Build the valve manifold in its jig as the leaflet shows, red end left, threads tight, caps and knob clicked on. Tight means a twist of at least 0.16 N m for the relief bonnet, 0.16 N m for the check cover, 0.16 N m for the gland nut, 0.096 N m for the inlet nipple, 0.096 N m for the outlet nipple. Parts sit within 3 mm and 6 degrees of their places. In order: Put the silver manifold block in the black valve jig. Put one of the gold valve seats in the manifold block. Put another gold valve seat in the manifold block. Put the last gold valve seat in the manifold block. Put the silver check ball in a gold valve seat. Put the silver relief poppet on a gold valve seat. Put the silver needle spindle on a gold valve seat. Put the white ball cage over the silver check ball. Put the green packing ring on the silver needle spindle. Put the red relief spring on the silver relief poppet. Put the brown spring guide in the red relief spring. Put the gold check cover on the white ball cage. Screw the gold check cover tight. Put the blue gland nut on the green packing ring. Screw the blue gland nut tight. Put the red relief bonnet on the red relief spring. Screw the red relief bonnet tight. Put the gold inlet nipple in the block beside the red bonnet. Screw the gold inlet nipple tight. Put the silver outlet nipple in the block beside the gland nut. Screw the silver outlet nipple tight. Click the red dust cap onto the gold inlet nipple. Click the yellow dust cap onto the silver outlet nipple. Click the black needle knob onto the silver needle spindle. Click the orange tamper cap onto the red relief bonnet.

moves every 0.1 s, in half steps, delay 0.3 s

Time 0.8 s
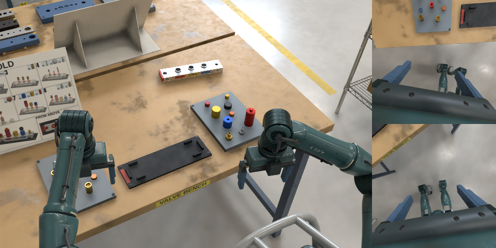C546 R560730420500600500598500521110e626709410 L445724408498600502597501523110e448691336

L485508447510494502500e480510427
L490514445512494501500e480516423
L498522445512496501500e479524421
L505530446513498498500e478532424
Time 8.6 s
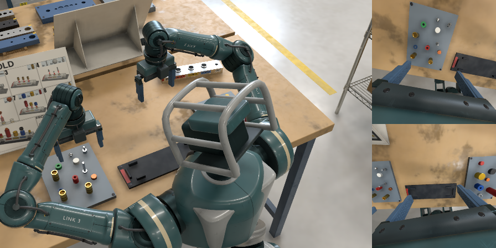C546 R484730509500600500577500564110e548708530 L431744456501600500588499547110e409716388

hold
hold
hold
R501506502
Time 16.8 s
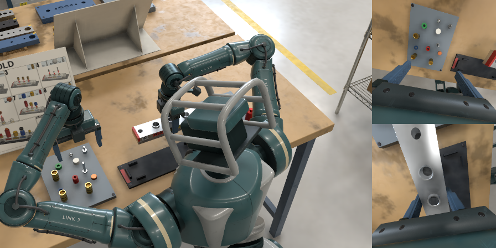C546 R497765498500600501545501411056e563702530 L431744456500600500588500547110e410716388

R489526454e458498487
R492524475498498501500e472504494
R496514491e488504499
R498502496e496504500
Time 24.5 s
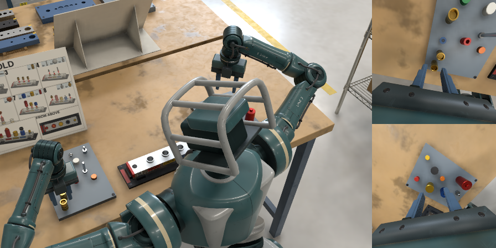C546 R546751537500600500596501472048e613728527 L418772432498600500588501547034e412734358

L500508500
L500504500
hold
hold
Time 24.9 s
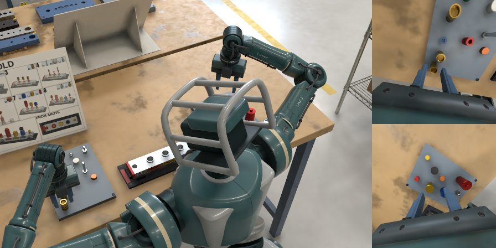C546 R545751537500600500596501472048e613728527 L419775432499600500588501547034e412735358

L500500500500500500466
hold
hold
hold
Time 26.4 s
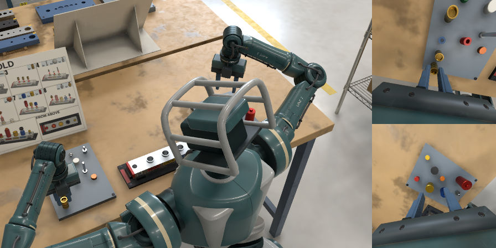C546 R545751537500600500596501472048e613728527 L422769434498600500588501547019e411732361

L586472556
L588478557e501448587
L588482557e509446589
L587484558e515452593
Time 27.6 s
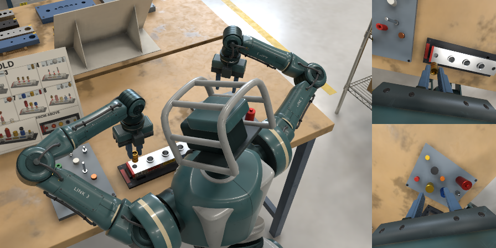C546 R545751537500600501596501472048e613728527 L477757469498600500588502547019e422704419

L583512555e567496572
L571516550e559502560
L559522542e549506549
L538524528e532508533
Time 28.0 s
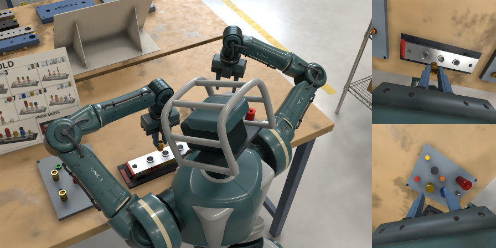C546 R545752537500600500596500472048e613728527 L494759480498600500588502547019e436701437

L521524516e516510519
L508516507e504508509
L502508504e499504503
Le497500499
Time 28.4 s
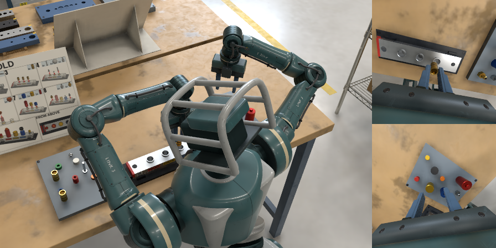C546 R546752537500600500596501472048e613728527 L506764487498600500588501547019e444702445

hold
hold
hold
L500500500
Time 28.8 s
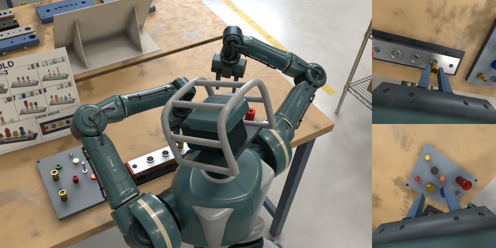C546 R545751537500600500596501472048e613728527 L506765488499600501588501547019e444703445

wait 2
L500504500
L498510501
L498522501
L498530501
L499532498
L499528498
L499518498
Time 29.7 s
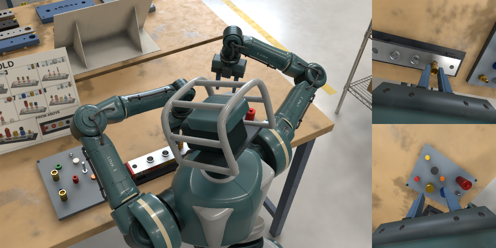C546 R545751537500600500596501472048e613728527 L506769488499600501588501547019e444705446

L500508500
hold
hold
hold
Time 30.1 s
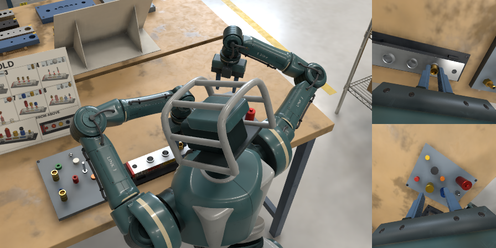C546 R546751537499600500596501472048e613728527 L506774488499600501588501547019e443707447

L499500498499500498515
hold
hold
hold
hold
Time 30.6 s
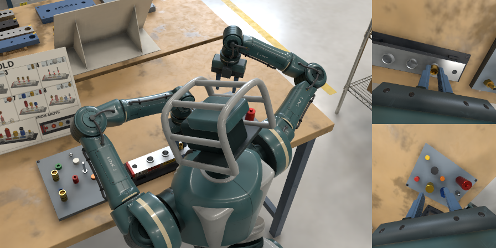C546 R545751537500600500596501472048e613728527 L506774488499600500588500547029e443707447

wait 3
L500494500
L497488499
L488472493
L470460484
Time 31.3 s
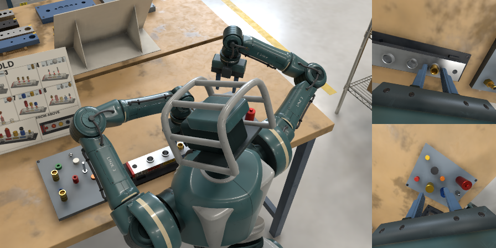C546 R545751537500600500596501472048e613728527 L506773488499600500588500547034e443707447

L445460469e458480452
L424468459e443486434
L413478451e434498425
L411484450e435506423
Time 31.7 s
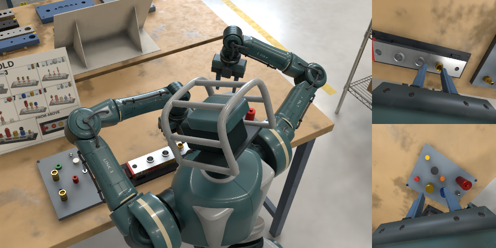C546 R546751537499600500596501472048e613728527 L497765483499600500588500547034e438704441

L411490450
L409492451
L408496450
L408496450
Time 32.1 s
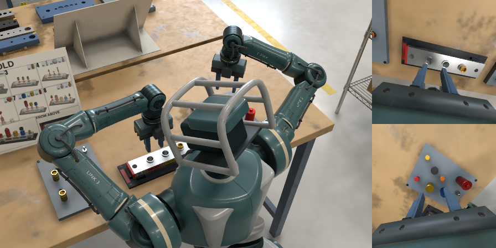C546 R545751537499600500596501472048e613728527 L480762474500600501588500547034e423705424

L408498450e464524409
L409500451499500503500e473524409
L409502451e476532411
L409506451e482536413
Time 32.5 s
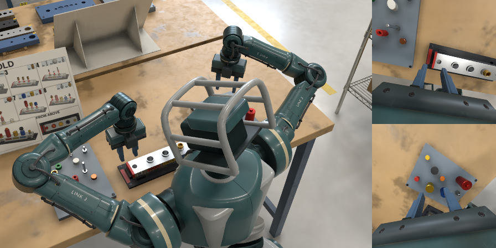C546 R545751537499600500596501472048e613728527 L460761463500600500588500547034e413711404

L411508450
L411510450
L412512452
L415516455
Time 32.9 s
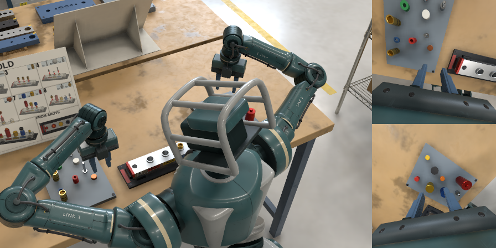C546 R545751537499600500596501472048e613728527 L438762451499600500588501547034e409718385

L425522461
L438526468
L461526479
L479524488
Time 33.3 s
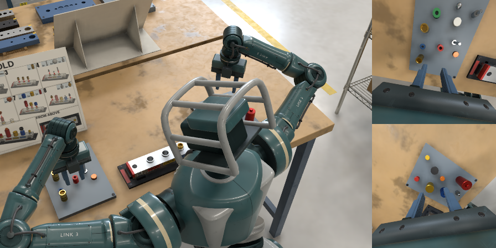C546 R545751537499600500596501472048e613728527 L422766443499600500588501547034e409727370

L491516495
L497510499
hold
hold
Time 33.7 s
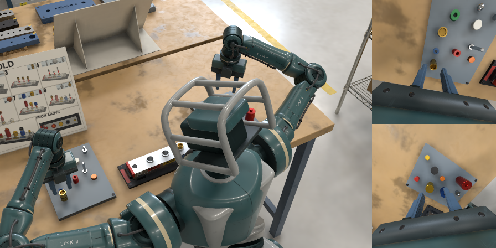C546 R545751537499600500596501472048e613728527 L416771440499600500588501547034e410730366

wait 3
L500504500
L500508500
L500514500
L500520500
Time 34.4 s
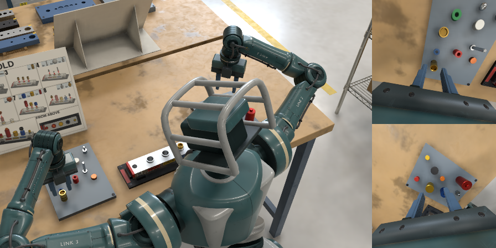C546 R545751537500600500596501472048e613728527 L416772440499600500588501547034e410730366

L500516500
L500508500
hold
hold
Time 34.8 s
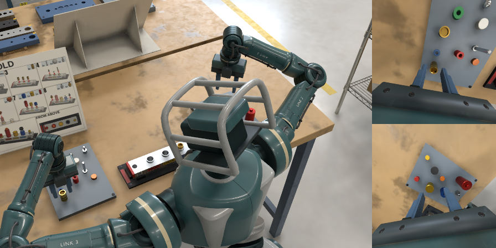C546 R545751537500600500596501472048e613728527 L416775440499600500588501547034e410732366

L500500500500500500466
hold
hold
hold
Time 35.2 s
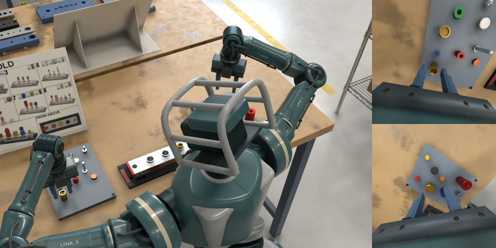C546 R545751537500600500596501472048e613728527 L416775440499600500588501547029e410732366

hold
hold
L500496500
L503488501e502488499
L512468507
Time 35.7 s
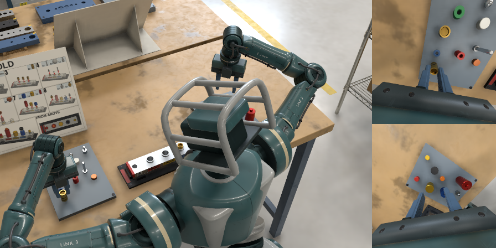C546 R545751537500600500596501472048e613728527 L416775440499600500588501547019e410732366

L528454515
L552450528
L570454539
L580462545
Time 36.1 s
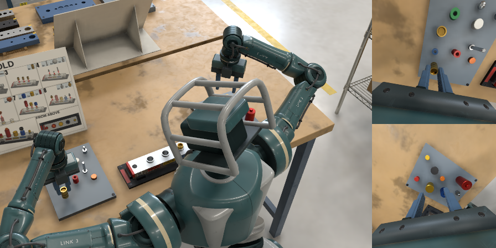C546 R545751537500600500596501472048e613728527 L421768442498600500588502547019e409728368

L585470545e501454566
L587478546
L588482548
L589486550
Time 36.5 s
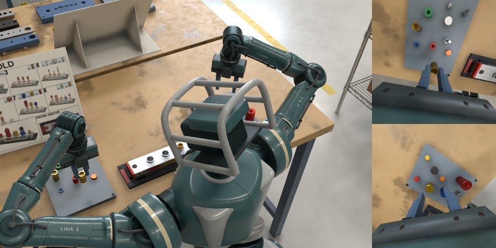C546 R545751537500600501596501472048e613728527 L436761451498600499588502547019e409719382

L589488550
L589492550e530462583
L589494550e536462582
L589498550e541468582
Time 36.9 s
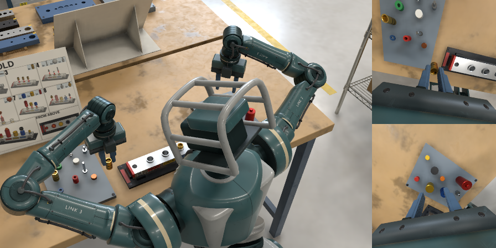C546 R545751537500600501596501472048e613728527 L458757462498600500588502547019e412711400

L589502550e545474582
L587506549e551480580
L583510546e552486574
L571518541e547494564
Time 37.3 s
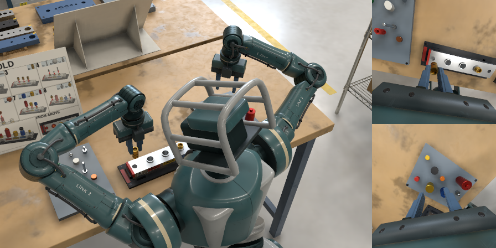C546 R545751537500600501596501472048e613728527 L477757473498600500588502547019e422703419

L559524533e539500552
L537526522
L520524513
L507516505
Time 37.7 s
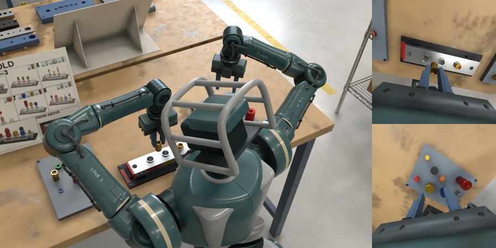C546 R546751537500600500596501472048e613728527 L492762480498600500588502547019e432701433

L501508502
hold
hold
hold
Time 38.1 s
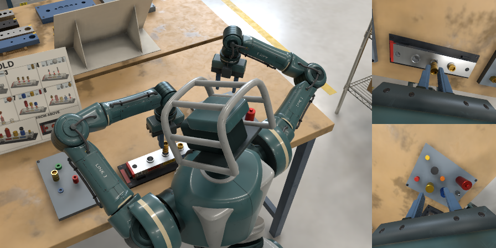C546 R545751537500600500596501472048e613728527 L493765482499600500588501547019e434703436

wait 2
L500504500
L500510500
L500522500
L502532499
L501532497
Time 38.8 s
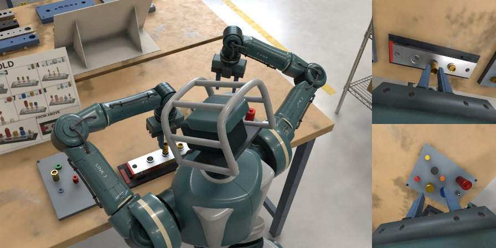C546 R545751537500600500596501472048e613728527 L493766482499600500588501547019e434703436

L500526500
L500518500
L500510500
hold
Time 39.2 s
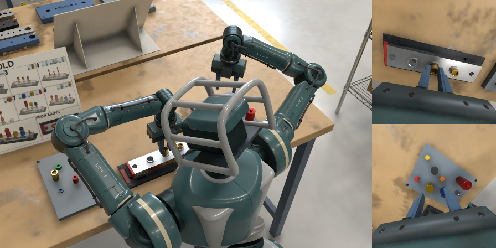C546 R545751537500600500596501472048e613728527 L493773482499600500588501547019e433706438

hold
L500500500500500500515
hold
hold
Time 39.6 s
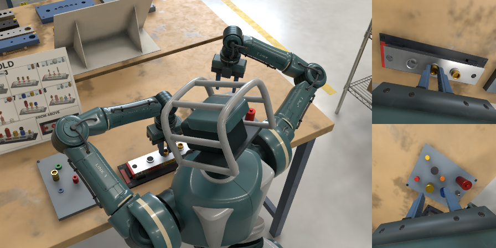C546 R545751537500600500596501472048e613728527 L493774482499600500588501547019e433707438

hold
hold
hold
L500494500
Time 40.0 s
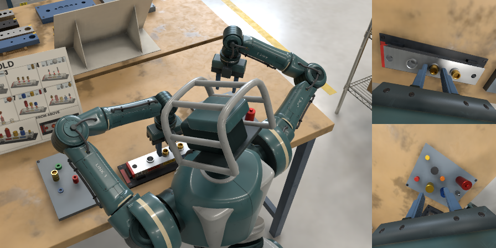C546 R545751537500600500596501472048e613728527 L493774482499600500588501547034e433707438

L497486499
L485472496
L467460492
L440460483e463490447
L417468476e451498433
L404478474e448508426
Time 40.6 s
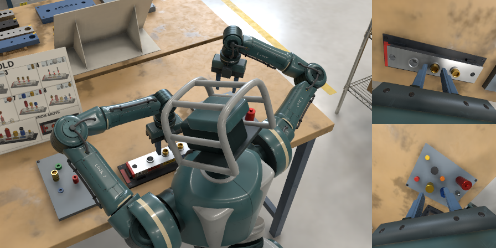C546 R546751537499600500596501472048e613728527 L491769481499600500588501547034e431705435

L402484473e450516426
L400490474e455520426
L400494474e462522427
L400496474500500500500e467524429
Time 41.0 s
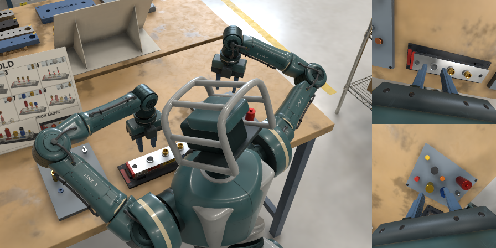C546 R545751537499600500596501472048e613728527 L471762475499600500588501547034e420706419

L400496474e472526434
L400500474e476528438
L401504475e482526442
L401506475e487524446
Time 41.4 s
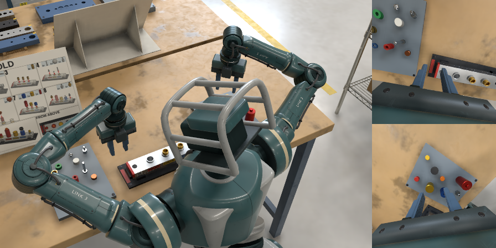C546 R545751537499600500596501472048e613728527 L451761471499600500588500547034e412712403

L402508473e489524450
L404514474e491522455
L407518475
L419522480
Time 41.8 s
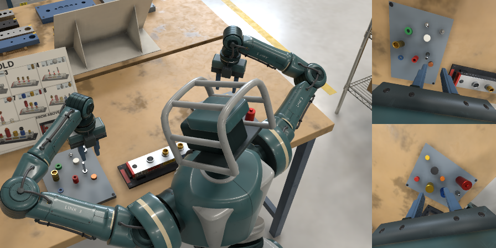C546 R546751537499600500596501472048e613728527 L430762465499600500588500547034e409718391

L434526484
L457528490
L477526494
L492518497
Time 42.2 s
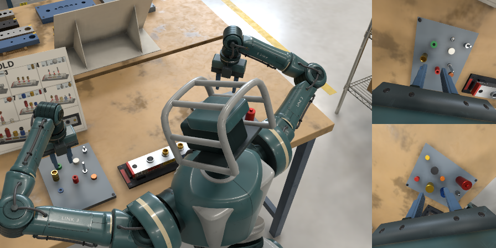C546 R545751537499600500596501472048e613728527 L410767460500600500588501547034e408722385

L498508501
hold
hold
hold
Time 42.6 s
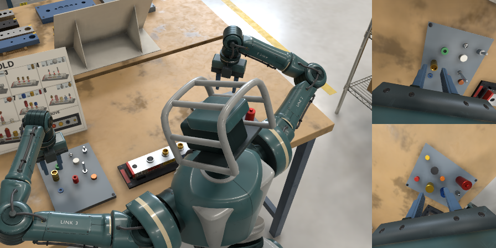C546 R545751537500600500596501472048e613728527 L407771459499600500588501547034e407724384

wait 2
L502504499
L502510499
L499516498
L499520498
L500516500
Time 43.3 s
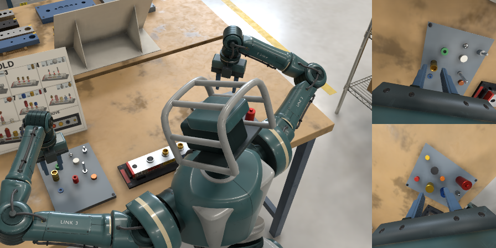C546 R546751537500600500596501472048e613728527 L407772459499600500588501547034e407725384

L500508500
hold
hold
L500500500500500500466
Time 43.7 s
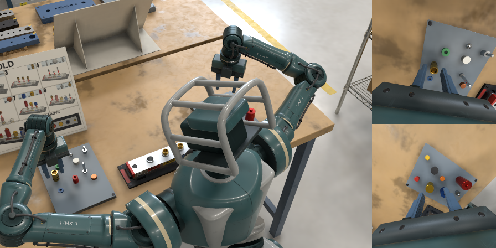C546 R545751537500600500596501472048e613728527 L407775459499600500588501547034e407726383

hold
hold
hold
hold
hold
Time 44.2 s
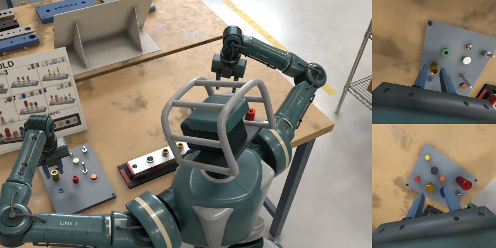C546 R545751537500600500596501472048e613728527 L407775459499600500588501547021e407726383

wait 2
L500494500
L503486501
L511466504
L523446506
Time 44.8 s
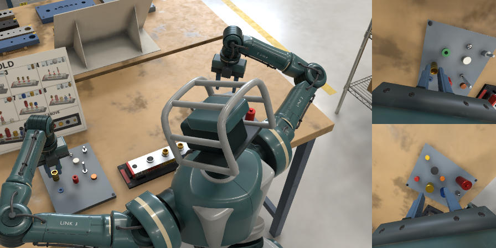C546 R545751537500600500596501472048e613728527 L407775459499600500588501547019e407726383

L547438510e508466516
L572442516
L589452518
L597464519
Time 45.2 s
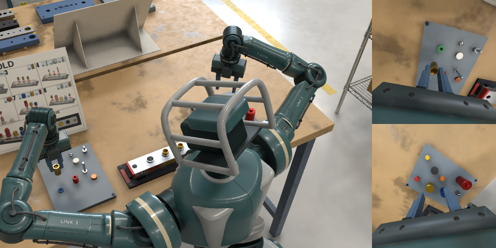C546 R545751537500600500596501472048e613728527 L412765460499600500588501547019e408722385

L600474522
L601482524e517464547
L603488523
L603494523
